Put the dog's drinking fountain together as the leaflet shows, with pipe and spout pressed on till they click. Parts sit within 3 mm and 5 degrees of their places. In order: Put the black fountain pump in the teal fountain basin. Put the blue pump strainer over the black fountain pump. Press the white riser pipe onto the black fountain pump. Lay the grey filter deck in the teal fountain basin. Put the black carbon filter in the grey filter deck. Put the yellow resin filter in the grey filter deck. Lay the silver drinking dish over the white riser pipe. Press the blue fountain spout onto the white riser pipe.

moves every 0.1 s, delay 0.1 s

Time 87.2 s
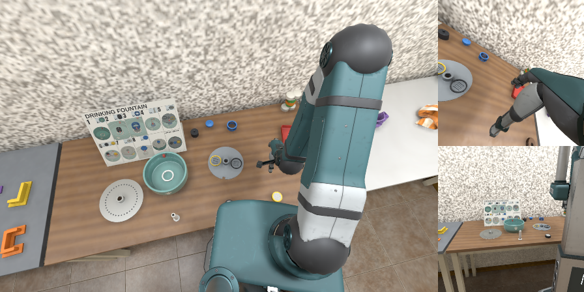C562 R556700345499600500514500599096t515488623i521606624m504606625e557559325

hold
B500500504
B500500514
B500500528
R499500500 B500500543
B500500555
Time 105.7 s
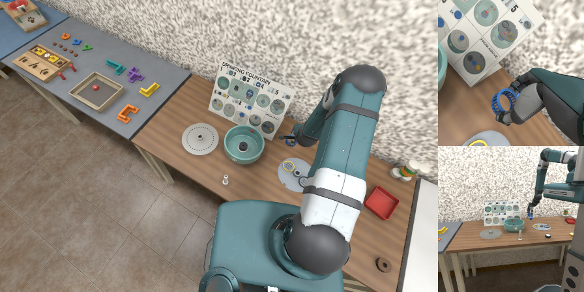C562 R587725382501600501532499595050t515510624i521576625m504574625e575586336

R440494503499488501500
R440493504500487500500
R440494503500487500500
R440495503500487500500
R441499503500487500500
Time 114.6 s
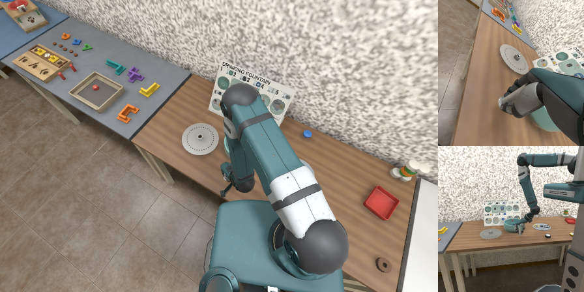C562 R511735339500600501462499592009t515531624i521557626m503553625e518595336

R523472543499512501500
R526483548500513501500
R528491552500512501500t501514496m501497499
R529495552500512501500
R529501551500511501500
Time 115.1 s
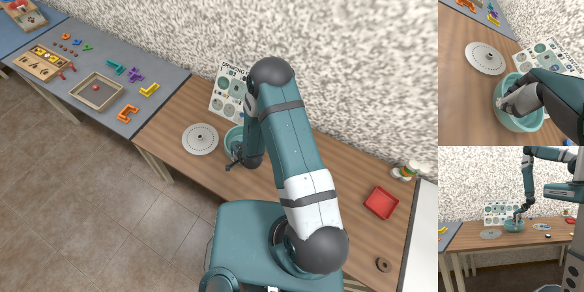C562 R523724363498600500482500598009t515531624i521557626m504553625e534583337

R527506549500509500500
R522515539500506500500
R516522527501504500500
R509522513501503500500
R504517505
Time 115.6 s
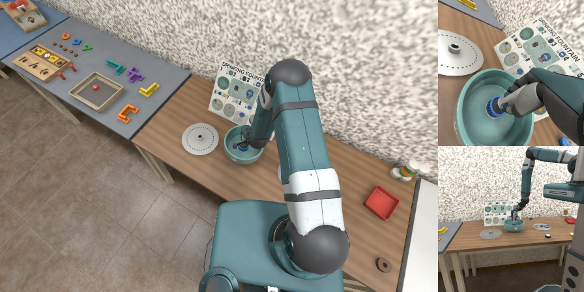C562 R533730382497600500495500600009t515531624i521557626m504554625e541592341

R502509500
hold
hold
hold
hold
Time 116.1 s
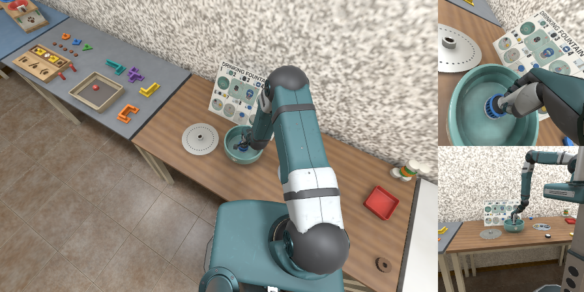C562 R534734383497600500495499600009t515531624i521557626m504554625e541594342

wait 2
R500501500502499500500
R500502501504498499500
R500503501505498499500
R500503501505498499500
R500505501
R500508500
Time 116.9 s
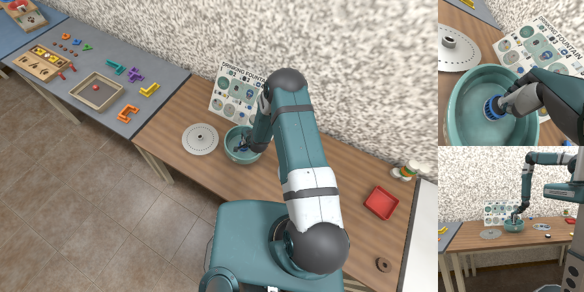C562 R534735383498600507493493599009t515531624i521557626m504554625e541597342

R500509500
R500509500
R500509500
R500509500
R500510500
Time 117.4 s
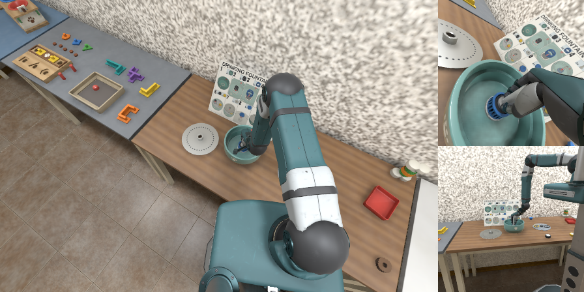C562 R534739384498600508493492599009t515531624i521557626m504553625e541601343

R500512500500500500500
hold
R500511500
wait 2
R500506500t501507498i500495498m500498499
R500501500t499500500i500499500m500499500
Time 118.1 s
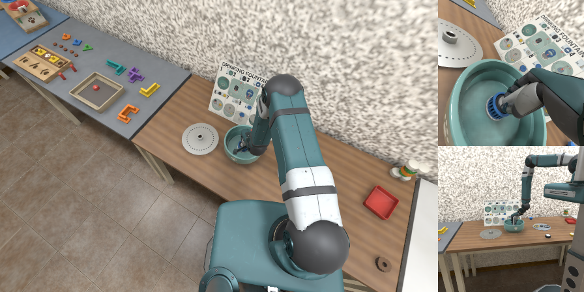C562 R534739384498600508493492599009t515531624i521557625m504553625e541601344

Rt500498500i500502500m500502500
R500500500t500496500i500504500m500504500
Rt500490500i500513500m500516500
R500499500t500476500i500525499m500528499
R500490500i500524500m500528500
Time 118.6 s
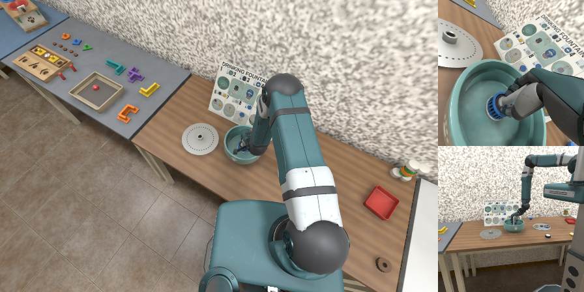C562 R534739383498600508493492599035t515520624i521570626m504569625e541601343

R500479500t500488500m500517500
R500465500i500506500
R501457499t500501500i500501500
R507458496500501500500
R516466491499503499500
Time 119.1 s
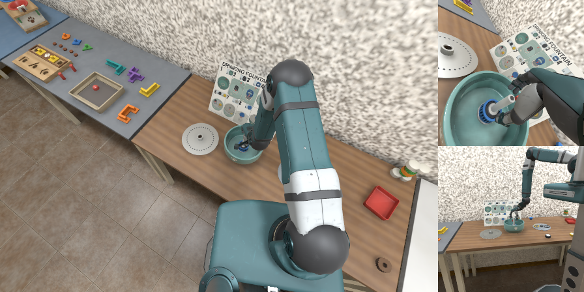C562 R535722383498600508493492599063t515508624i521586626m504585625e542585339

R530478484499505499500
R541489478499507498500
R547498474499508497500
R549503473498508496500
R550505473498508496500
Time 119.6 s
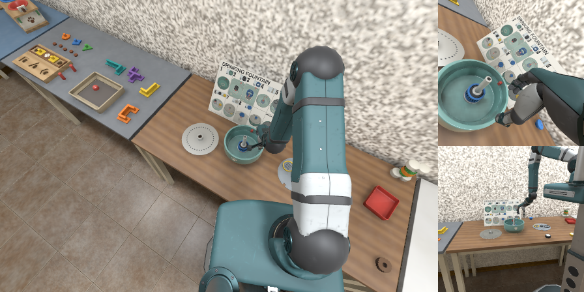C562 R554717372503600506504494600063t515508624i521586626m504585625e555578336

R551506473497508496500
R551506472497508496500
R551507472497509496500
R551508472497509496500
R550511473497510496500
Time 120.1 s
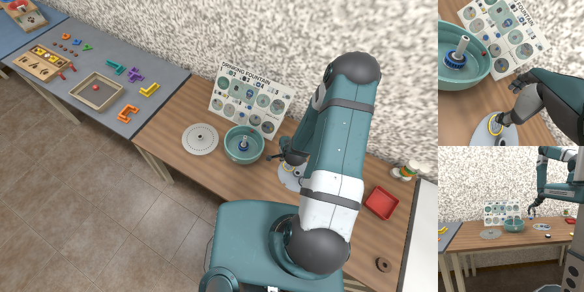C562 R579720358510599500519498598063t515508624i521586626m504585625e574580334

R549516474497510497500
R546523476498510498500
R536529480498508498500
R525532486499505499500
R513527492499503499500
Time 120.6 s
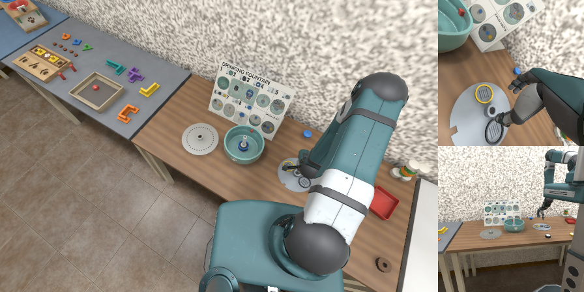C562 R599732347513599495534500594063t515508624i521586626m504585625e590592330

R506518496
R502509499
R501503500
hold
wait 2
R500506500t500506500i500496500m500495500
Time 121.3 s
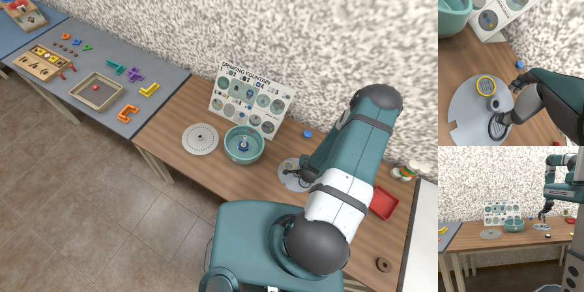C562 R600737346514599494535501594063t515508624i521586626m504585625e592597330

R500513500500499499500
R500520500i500496500m500495500
R500523500500499499500t500504500i500495500m500495500
R500521500500499499500t500504500i500495500m500495500
R500515500t500504500i500495500m500495500
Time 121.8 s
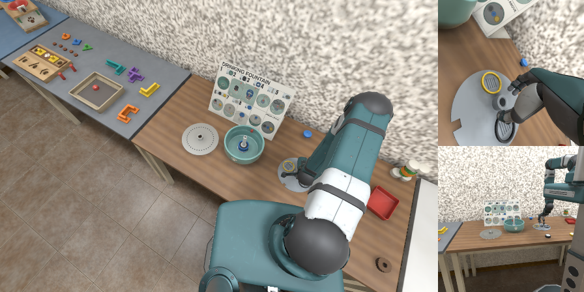C562 R600746346515599494533500594048t515515624i521579626m504578625e593606331

R500507500t500504500i500495500m500496500
Rt500504500i500494500m500496500
R500500500t500504500i500494500m500496500
Rt500504500i500494500m500496500
Rt500504500i500494500m500496500
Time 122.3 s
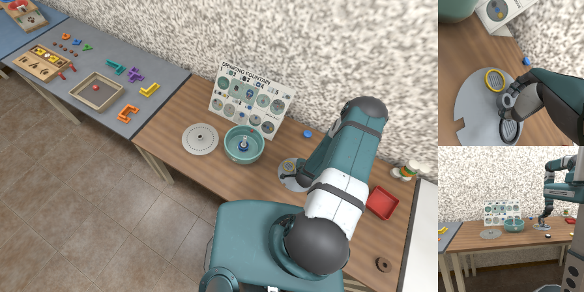C562 R600748346515599495533500594035t515521624i521570626m504571625e593608332

Rt500504500i500494500m500496500
Rt500504500i500494500m500496500
Rt500499500i500499499m500496500
Ri500500499m500496500
Rm500496500
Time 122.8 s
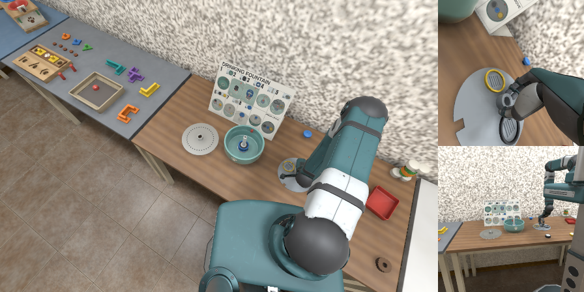C562 R600748346515599495533500594030t515521625i521567625m504566625e593608332

Rt500503500i500498500m500501500
Rt501508499i500495500m500500499
Rt501510498i500495499m500499499
Rt501507499
Rt500508499i499495499m500497500
Rt500509498i499493498
Rt501510498
hold
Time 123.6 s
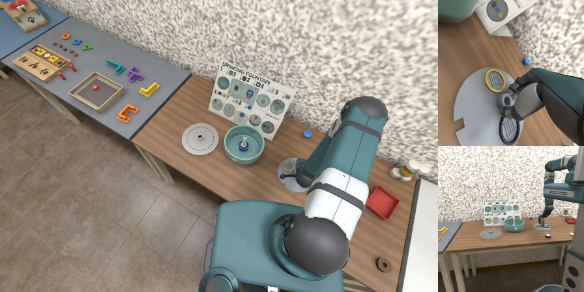C562 R600748346515599495533500594027t515523624i521566625m504565625e593608332

Rm501497499
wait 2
R501500500501505503500
R502500500503510506500
R502499500504513508500
R502499500504514509500
R502499499505515509500
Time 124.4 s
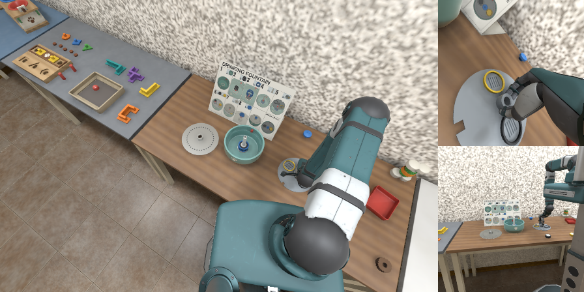C562 R601748346504600498548500588027t515523624i521566625m505565625e594608331

R502499499506516509500
R502499498506515508500
R502499498506515508500
R502500498507515508500
R501500499508515507500
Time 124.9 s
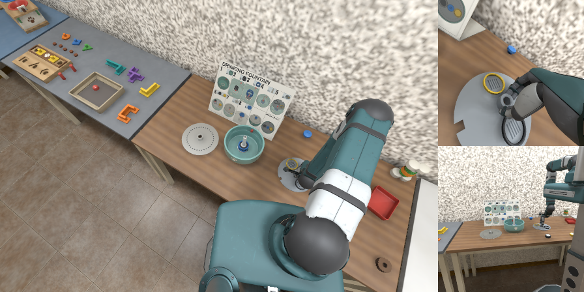C562 R601748346490599509570500571027t515523624i521566625m505565625e596609329

R501500498508514507500
R501500497509514507500
R501500497509515507500
R501500498510514507500
R500501498510513506500
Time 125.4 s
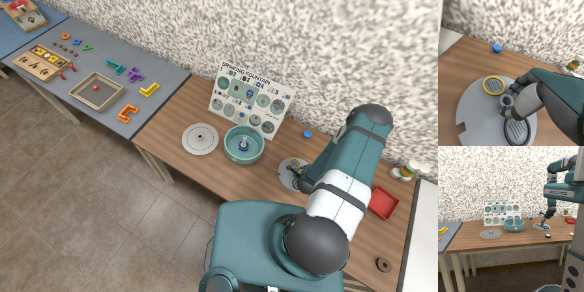C562 R601748346483594528586500551027t515523624i521566625m505565625e598613328

R500500498509510504500
R500490499502502500500
R499479501495492496500
R497466505487482492500
R494458507481474490500
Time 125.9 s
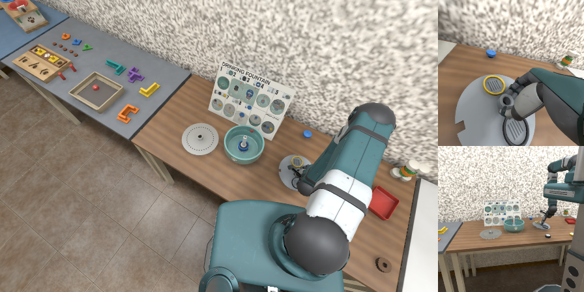C562 R601741346484595526584499554027t515523624i521566625m505565625e597605328

R491457509478467489500t501512497i500492498m500496498
R487461510476462489500t501513497i500491498
R484468511477460490500t501514497
R483473512479461491500
R483478512482463493500
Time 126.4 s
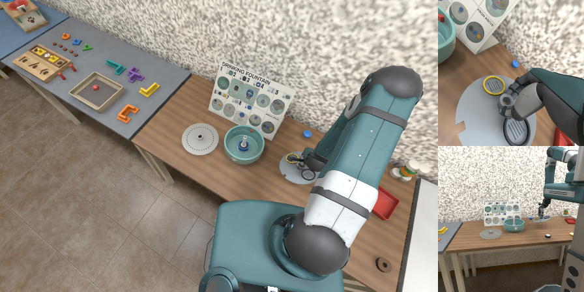C562 R596723349501598482536516592027t515524624i521566626m504565625e586578327

R483480511483465494500
R482483510485467495500
R481486510486468496500
R481488510487469497500
R482489510487469498500
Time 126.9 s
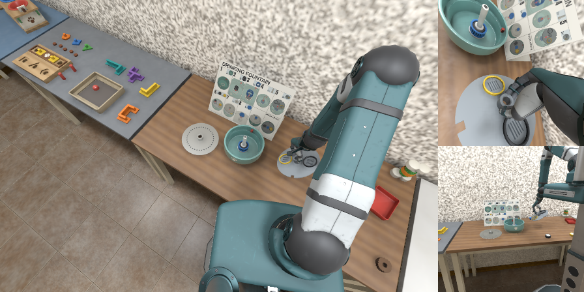C562 R588714353526590465483540590027t515524624i521566626m504565625e575569327

R482491509488469498500
R481492508488468499500
R481492508489468499500
R482493508489468500500
R482494508489468500500
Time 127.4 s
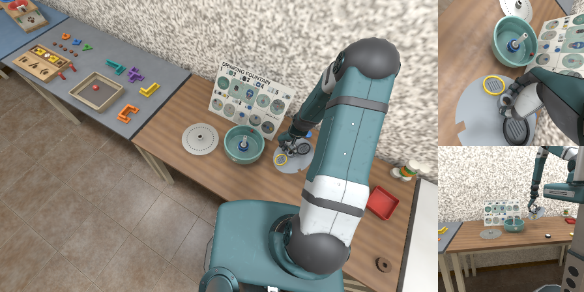C562 R580710358548582469441556557027t515524624i521566626m504565625e566568329

R482495508489468501500
R482495508489468502500
R482496507489468503500
R483497507490468503500
R483497508490469504500
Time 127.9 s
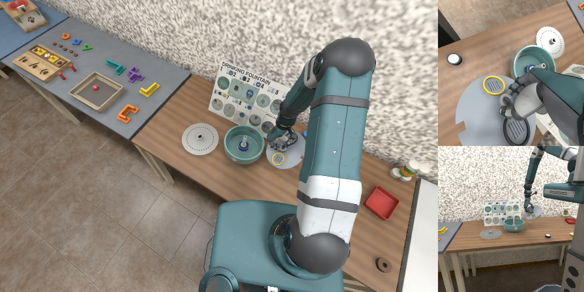C562 R571707362559579485420560504027t515524624i521566626m504565625e558570332

R483496508490469505500
R482496508489469506500
R482496508489469507500
R482495509489469508500
R481495510489469509500
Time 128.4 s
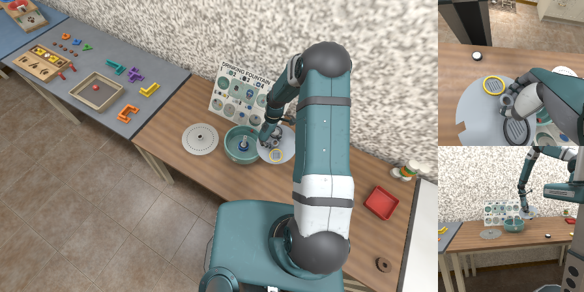C562 R561706367554584501427547450027t515524624i521566626m504565625e551575335

R481495511489469509500
R480495511489470510500
R479495512489470511500
R476495514488471512500
R474496515488471512500
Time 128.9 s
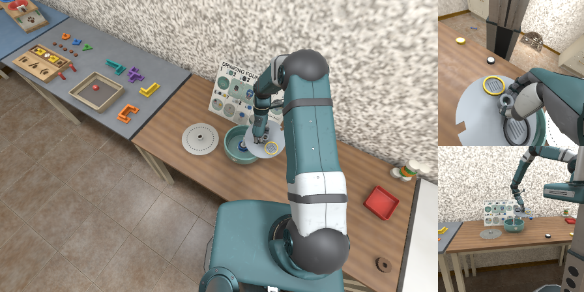C562 R550703373534594507459521411027t515524624i521566626m504565625e544582339

R471499517488473512500
R469504518489475512500
R473512516492481509500
R480519512495487506500
R489520506498493503500
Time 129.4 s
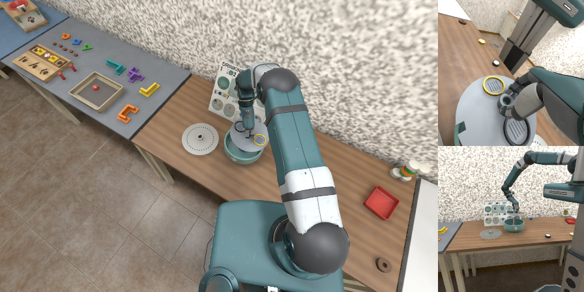C562 R535707381516599500495501400027t515524624i521566626m504565625e536599342

R497516502
R500508500
hold
hold
hold
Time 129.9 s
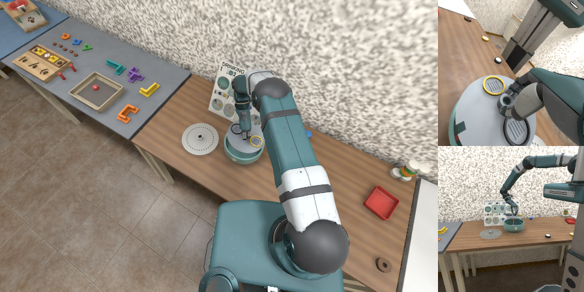C562 R534712382515599500497501400027t515524624i521566626m504565625e535604343

hold
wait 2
R494496499500498500500
R487492498500497500500t502513498i499490497
R478486496500495500500
R473483494500494500500
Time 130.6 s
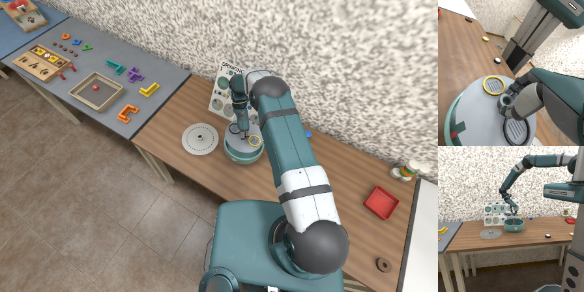C562 R529709381515599501501501400027t515523625i521566625m504565625e532601342

R473483494499493500500
R477485495499494500500
R484490497500496500500
R491493498500498500500
R497497499500499500500
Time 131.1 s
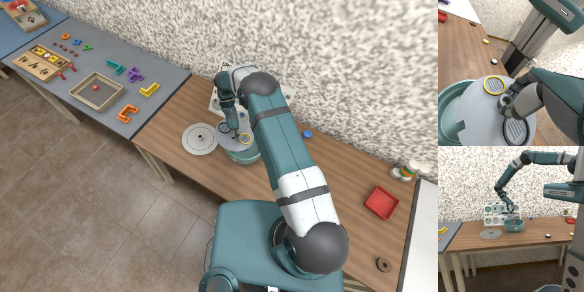C562 R519703379515599502510500400027t515523625i521566625m504565625e525596339

R499498500
hold
hold
hold
R501499500
Re501500499
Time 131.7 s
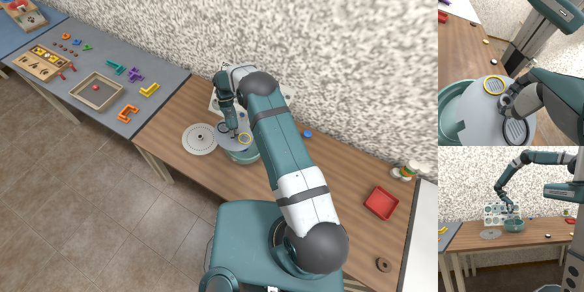C562 R518702379515599502510500400027t515523625i521566625m504565625e525596339

Re501501498
Re501502497
Re501502497
Re501503497
R500498500e501504496
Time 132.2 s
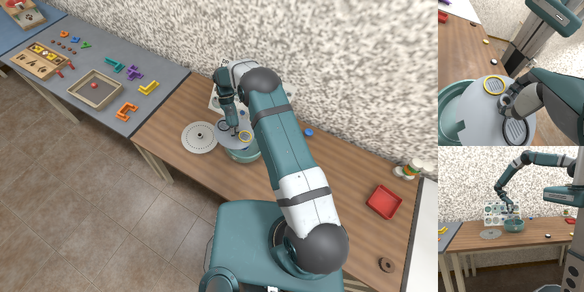C562 R518696379514599502510501400027t515523625i521566625m504565625e525591338

Re501506495
Re501507495
R500499500e501507495
Re501507495
Re501508495
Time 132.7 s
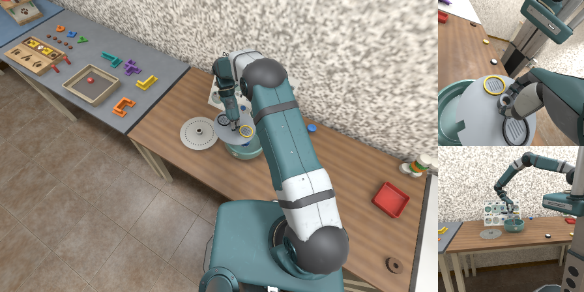C562 R518685379515599502510501401027t515523625i521566625m504565625e526583335

R500500500t500514496i500490497m499497499e501508496
R500500500e501506496
Re501505497
hold
hold
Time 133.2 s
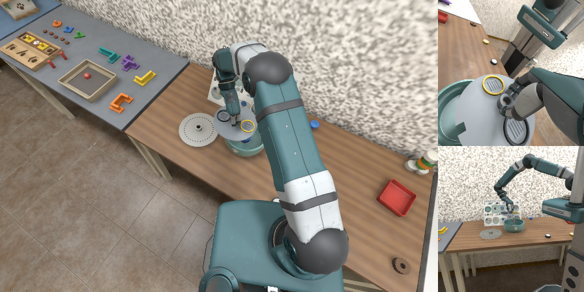C562 R518677379515599502510500401026t514524624i522566625m503565625e526578334

hold
hold
Rt502513497
hold
hold
B500500497
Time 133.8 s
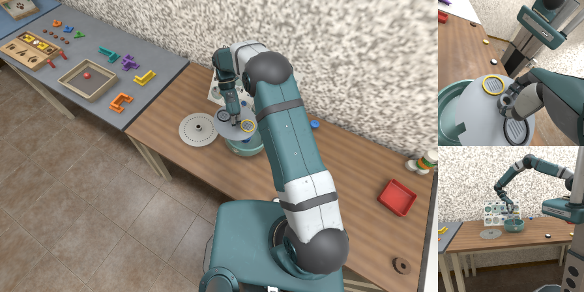C562 R518677379515599502510500400026t514524624i522566625m503565625e526578334

B500500488
B500500474
R502500500 B500500459
B500500447
B500500437
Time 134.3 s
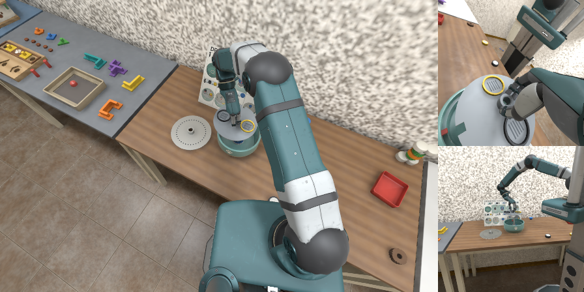C562 R519677378515599502510500400026t514524624i522566625m503565625e526578334

B500500430
R502500500 B500500424
B499500421
B499500420
R500499500500500500500 B499500422
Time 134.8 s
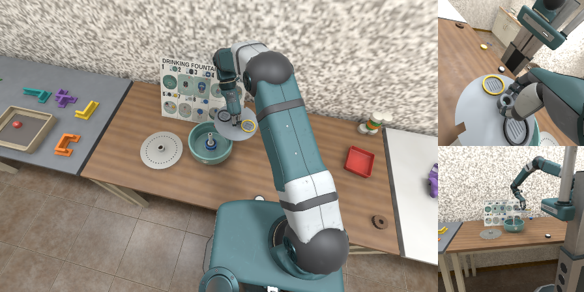C562 R519678378514599502510500400026t514524624i522566625m503564625e526578334

B500500427
B499500435
B499500445
B499500456
R498499499 B500500468
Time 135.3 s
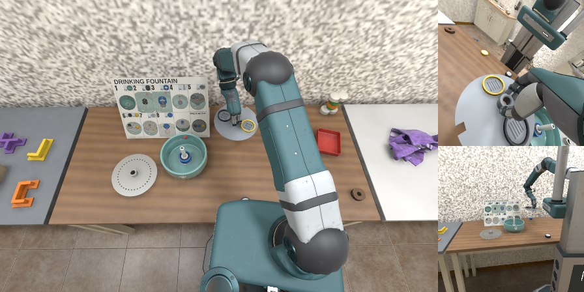C562 R519677379514599502510500400026t514524624i522566625m503564625e526578334

B500500483
R498500499 B504500500
B514500518
B524500532
R499501503 B526501536
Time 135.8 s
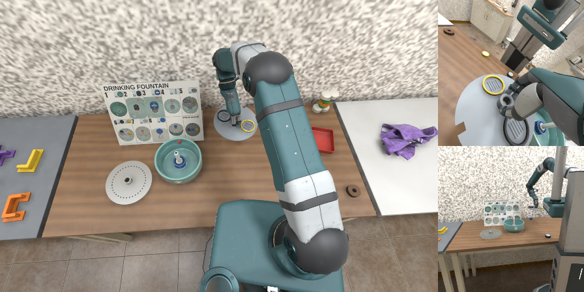C562 R519677379514599502510501400026t514524624i522566625m503564625e526578335

B516500526
hold
Rt503513498m501497500
hold
hold
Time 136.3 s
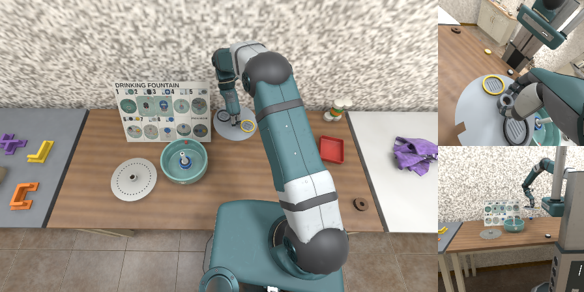C562 R518677379515599502510500401027t515523625i522566625m504564625e526579334

hold
hold
hold
hold
hold
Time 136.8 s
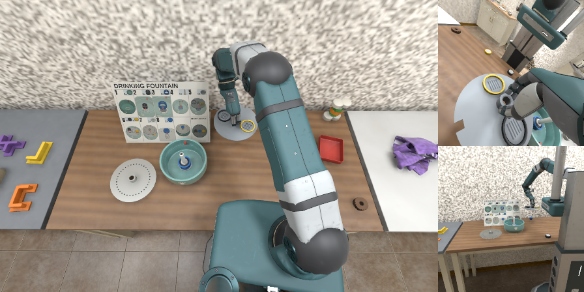C562 R518678379515599502510500400027t516523625i522566625m504564625e526579334

hold
R492499495500498500500
R482500489500495500500
R469500482500493499500
R460499478500491499500t500514497
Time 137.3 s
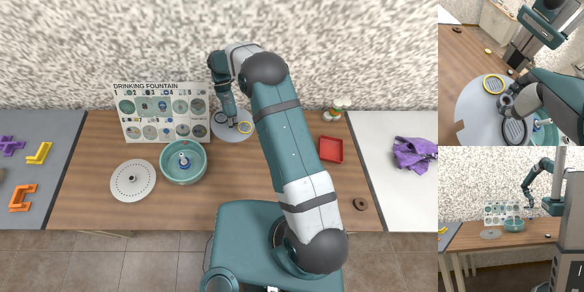C562 R512678375515599503516500401027t516523625i522566625m504564625e521577331

R455499475500490498500
R454499473500490498500
R454500473500490497500
R453500473501490497500
R453500473501491497500
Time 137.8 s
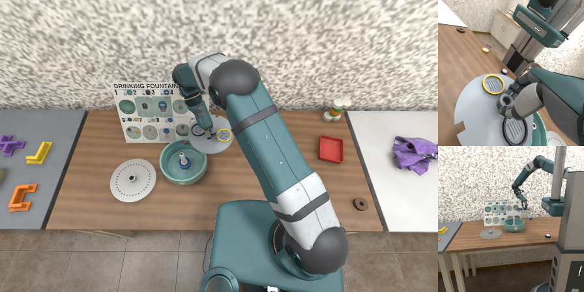C562 R487678361519598506533500406026t515523625i522566625m504564626e505576323

R454501474501491497500
R455504474501490498500
R457508476501490499500
R465515480500492499500
R475521486500495499500
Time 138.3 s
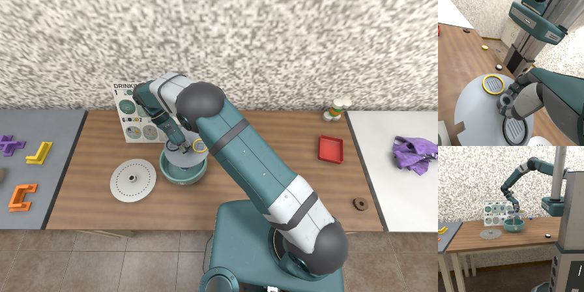C562 R465681348522597511548500412026t515524625i522566625m504564626e491583314

R488520493500497500500
R496515498
R500507500
R501502501
hold
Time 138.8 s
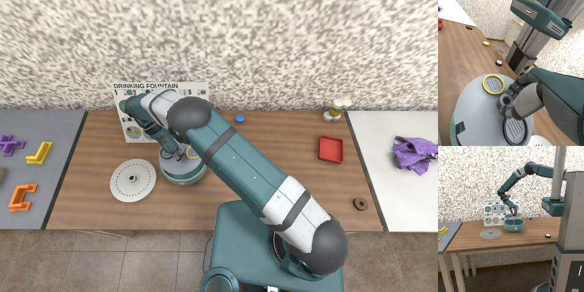C562 R461688346522597512551500414026t515524625i522566625m504564626e487588313

hold
hold
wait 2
R500502500500499501500t502513497m500497498
R501505500499497502500
R501510500499497503500
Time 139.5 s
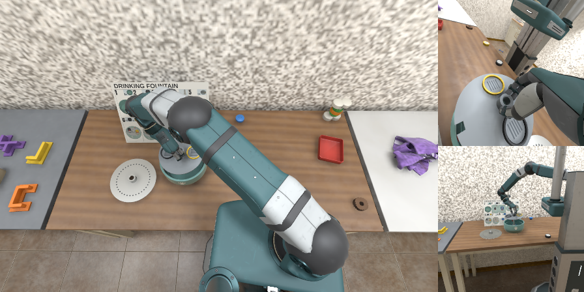C562 R461688346520597512551500414026t515523625i522566625m504564625e488588313

R501513500499497503500
R501516500
R500518500
R500519500
R500520500
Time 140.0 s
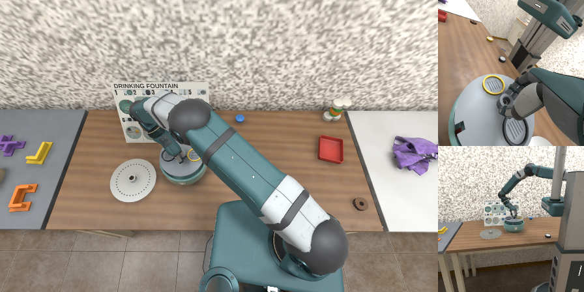C562 R461696346517598511554500416026t515523625i522566625m504564625e487594315

R500520500
R501520500
R501518500
R500516500
R500512500
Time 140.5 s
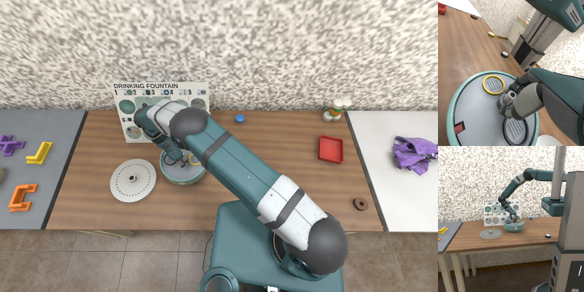C562 R461707346517598511554500416026t515523625i522566625m504564625e486602316

R500508500
R501504500
hold
hold
R500500500t501507499i499495499m500499500
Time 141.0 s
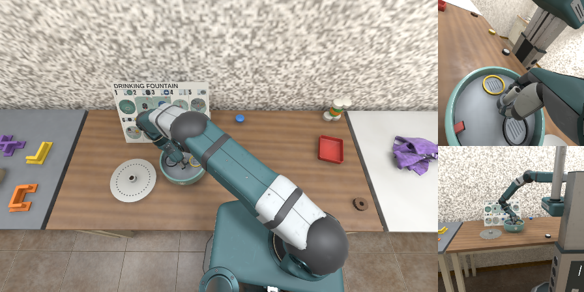C562 R461710346517598511554500416028t515522625i522567626m504565625e486604316

Rt500501500i500500501m500500501
Rt500498500i500502500m500502500
R500499499t500496500i500504500m500504500
R500491500t500490499i500511499m500513499
R500481500t500479499i500523499m500524500
R501472500i500523499m500524500
R501469499502502500500i500515500
R501472498509508500500t500496500
